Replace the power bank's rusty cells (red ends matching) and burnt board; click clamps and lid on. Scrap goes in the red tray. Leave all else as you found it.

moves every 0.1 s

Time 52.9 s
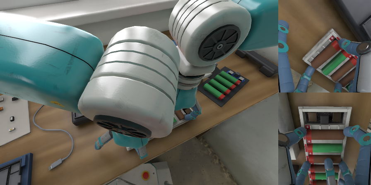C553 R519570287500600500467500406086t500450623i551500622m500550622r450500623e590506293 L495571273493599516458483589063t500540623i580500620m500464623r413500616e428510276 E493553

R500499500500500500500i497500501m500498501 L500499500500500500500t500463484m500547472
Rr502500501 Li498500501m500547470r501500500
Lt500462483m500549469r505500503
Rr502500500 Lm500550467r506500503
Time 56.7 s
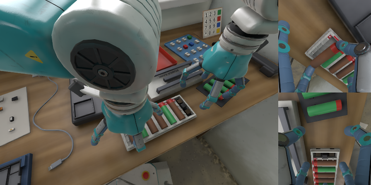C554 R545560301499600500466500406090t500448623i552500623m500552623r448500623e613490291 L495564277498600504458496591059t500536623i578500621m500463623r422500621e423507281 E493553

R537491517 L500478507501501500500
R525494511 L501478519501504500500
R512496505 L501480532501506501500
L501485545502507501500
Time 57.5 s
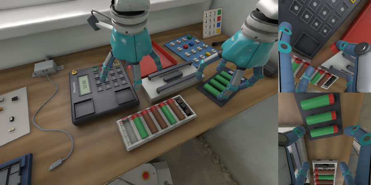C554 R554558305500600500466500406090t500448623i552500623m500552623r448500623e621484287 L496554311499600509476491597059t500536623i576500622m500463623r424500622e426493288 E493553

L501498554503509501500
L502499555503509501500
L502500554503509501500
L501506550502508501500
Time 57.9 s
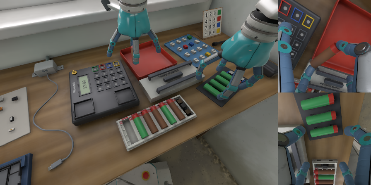C554 R554558305500600500466500406090t500448623i552500623m500552623r448500623e621484288 L497555335499599512489488599059t500536623i576500622m500463623r424500622e435488290 E493553

L501514544502507501500
L501521530502506500500
R501499499 L500525516
L499521506501501500500
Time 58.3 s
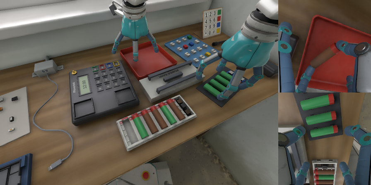C554 R554558305500600500466500406090t500448623i552500623m500552623r448500623e621484287 L497563346500599514496486599059t500536623i576500622m500463623r424500622e450489287 E493553

L499513501
L500506499
hold
hold
hold
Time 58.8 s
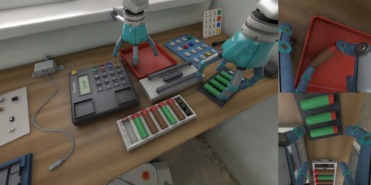C554 R554558305500600500466500406090t500448623i552500623m500552623r448500623e621484287 L497567346500599514496486599059t500536623i576500622m500463623r424500622e454491286 E493553

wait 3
R500498499
hold
hold
R499499499 L500500500
R497500498 L500501500t500491498i501500499m500513497r501500500
R496501497 L500502499t500492498m500512497
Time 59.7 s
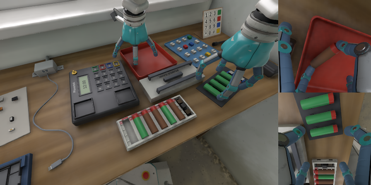C554 R553558305500600500466500406090t500448623i552500623m500552623r448500623e621484288 L497568347500599514496486599060t500536623i576500622m500463623r424500622e455491286 E493553

R495501496 L500502499t500495499m500508498
R494501496 Lt500498500i500500501m500503500r499500500
R494501496t500501500i498500500m500499500r501500500 Lt500501500m500499500
R494501496t500505500i492500500m500493500r507500500 L500496499t500502500i499500501m500498500
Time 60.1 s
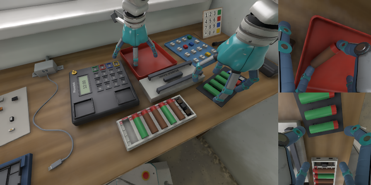C554 R551559304500600500466500406090t500448623i552500623m500552623r448500623e619486288 L497569347500599514496486599062t500537623i578500622m500462623r424500622e455491285 E493553

R494501496t500502500i498500500m500498500r503500500 L500492499t500503500i499500500m500497500
R494501496t500504500i494500500m500494500r506500500 L499485499t500503500i501500499m500497500
R494501496t500499500i502500500m500501500r499500500 L500479497t500503500i508500495r492500496
R494501496 L500475489500498500500i513500492r488500493
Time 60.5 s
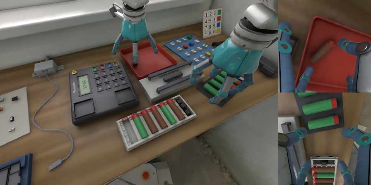C554 R548560302500600500466500406082t500452623i547500623m500547623r453500623e617488289 L497564346500599514496486599068t500540623i578500621m500459623r423500621e450489288 E493553

R494501496 L501476478499496500500t500502500i513500491r489500493
R494501496 L501482463499494499500i513500491m500499500r490500493
R495501496 L502489452498492499500i509500493r490500493
R495501495 L503494445498491499500i506500495r492500494
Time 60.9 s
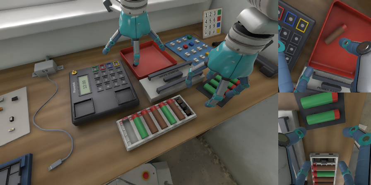C554 R546561301500600500466500406085t500450623i549500623m500549623r451500623e615489290 L497556332499599513487487598070t500542623i594500611m500458623r409500613e436488290 E493553

R494501495 L504497444498491499500
R494501496 L503499443497491499500i503500497r497500498
R494501497 L503500443497491499500i502500498e489516493
R494501496 L503499443498491500500i502500498e493517492
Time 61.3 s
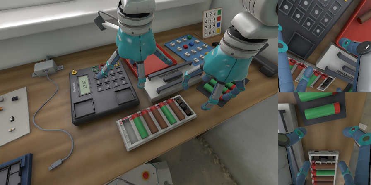C554 R543562300500600500466500406085t500450623i549500623m500549623r451500623e613491291 L498556308499600510474490596071t500542623i593500611m500458623r405500609e429493288 E493553

R494501496 L503500444498491500500i502500498r499500499
R494500496 L503504446497491500500i502500498
R495501497 L502508451497491500500i502500498r498500498
R496500497 L502510463498493500500
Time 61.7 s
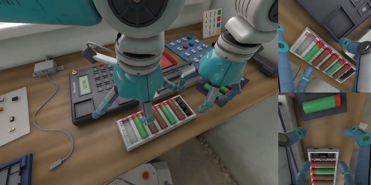C554 R541563298500600500466500406085t500450623i549500623m500549623r451500623e611493292 L499558285497600506461493592071t500542623i591500613m500458623r405500610e428501285 E493553

R497500498 L502510475499496500500i502500498
L501505487
L500501496
Li504500497
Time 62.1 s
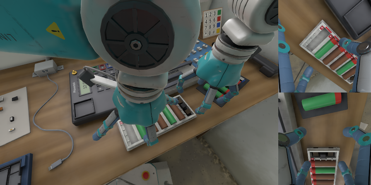C554 R540563298500600500466500406085t500450623i549500623m500549623r451500623e610493292 L499561279497600505458494591071t500542623i590500614m500458623r405500610e429504283 E493553

hold
R500499499
R496500497 L503501501i503500497
R492501496 L508503502501500500500i503500497
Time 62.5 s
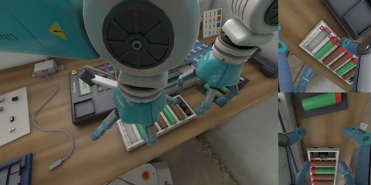C554 R539564298500600500466500406085t500450623i549500623m500549623r451500623e610494292 L500561279497600505458494591071t500542623i593500611m500458623r405500610e429504283 E493553

R486504494 L514505504502500500500i503500497
R482506492 L518508505502500500500i502500498
R484507492 L515510505
R489508495 L510512503501500500500
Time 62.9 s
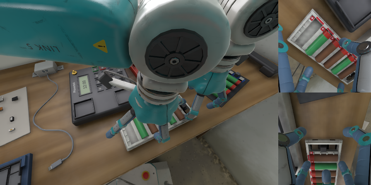C554 R533566295500600500466500406085t500450623i549500623m500549623r451500623e604498293 L506565281497600507458492591071t500542623i592500612m500458623r405500610e436505282 E493553

R494508497 L505512501i502500498
R498508499 L501512499500500500500i502500498
R500508499 L500510499499500500500i502500498
R501508499 L500508499499500499500
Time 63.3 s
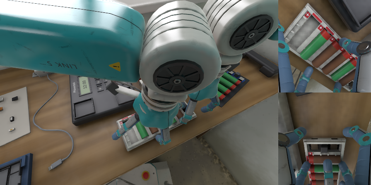C554 R531570295500600500466500406086t500450623i549500623m500550622r450500623e602500293 L507570282497600507458492591071t500542623i591500613m500458623r405500610e437507280 E493553

R502507499 L500504499499500499500
R502507499500501499500m500499501r501500501 L500502499i504500497
Rm500499502 L500501500499500500500i506500495m500504500
Lt500499500m500512500
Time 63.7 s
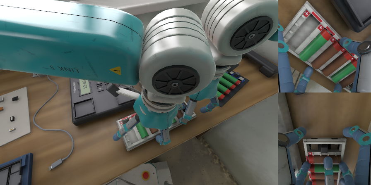C553 R531571292498600499467499406086t500450623i549500623m500550622r450500622e603501291 L507572279497600506457493590072t500543623i592500612m500458623r405500610e437509277 E493553

Lt500489498i503500497m500515497r500500499
Rm500499502 Lt500478495i499500501m500527491r502500501
Rr502500502 L499501500t500482496i497500502m500519494r502500502
Rm500499502 Lt500481496m500522493r501500501
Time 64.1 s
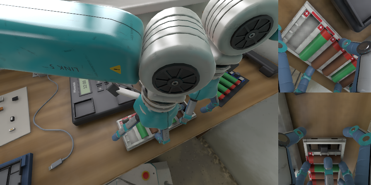C553 R531571292498600499467498406086t500450623i549500623m500550623r450500623e603501291 L507572279498600506457494590064t500541623i593500612m500464623r409500613e437509277 E493553

Lt500480495i499500501m500524492
Rm500499502 Lt500479495i496500503m500526491r501500500
Li495500504m500527491
Lt500478494i497500502m500528490
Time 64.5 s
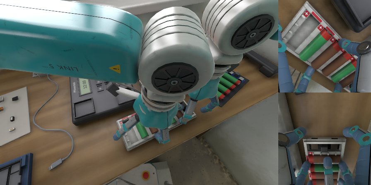C553 R531571292498600499467498406086t500450623i549500623m500550623r450500623e603501291 L507572279498600506457494590063t500540623i589500614m500464623r410500614e437509277 E493553

Lt500477494i498500501m500529489r504500503
Lt500476493m500531488
L500501499501500501500t500475493i498500501m500532487r504500503
L500500499503500502500t500474492i497500502m500533486r504500503
L500500499504500502500
